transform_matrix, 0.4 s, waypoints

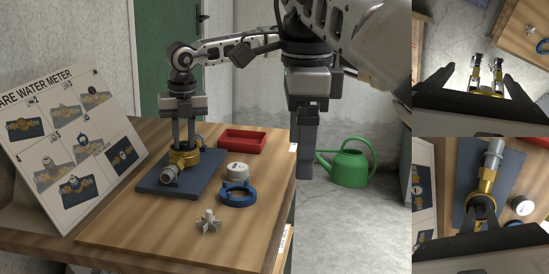R 541 -310 94, 0 0 -100, -96 -27 0, 23. L 313 136 272, 0 0 -100, 0 -100 0, 110. Base. Camera 377 730 526, 10 -92 -37, -99 -10 -1
right matrix: 0.273 -0.962 0.001 0.541 -0.962 -0.273 -0.002 -0.310 0.002 -0.001 -1.000 0.094; gripper: 0.023
left matrix: 1.000 -0.001 0.000 0.313 -0.001 -1.000 -0.001 0.136 0.000 0.001 -1.000 0.272; gripper: 0.110
base: 0.000 0.000 0.000

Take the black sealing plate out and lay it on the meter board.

right matrix: 0.273 -0.962 0.001 0.539 -0.962 -0.273 -0.003 -0.311 0.003 0.000 -1.000 0.112; gripper: 0.000
